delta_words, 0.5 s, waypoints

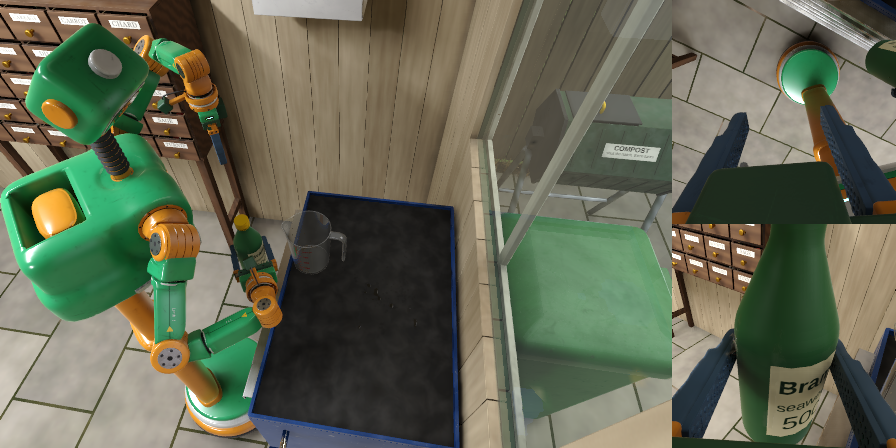R -233 848 592, -34 23 91, 94 1 34, 70. L -299 681 764, 0 100 1, 39 1 -92, 60. Camera 976, -1 79 61, 100 1 0

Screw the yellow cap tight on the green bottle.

R right 112 near 130 cw 23 close 6 L right 1 tipaway 0
